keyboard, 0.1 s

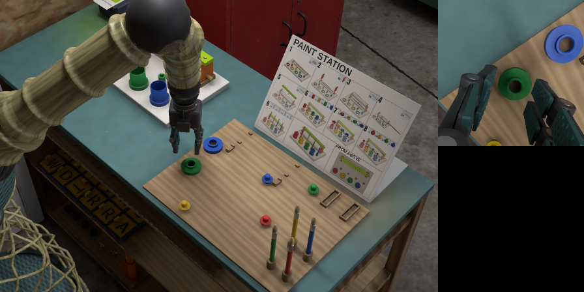R -89 1311 1222, -1 100 1, 100 1 -9, 46. Base. Camera 1407, 0 73 68, 100 0 0

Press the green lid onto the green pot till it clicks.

> d2 f4 s4
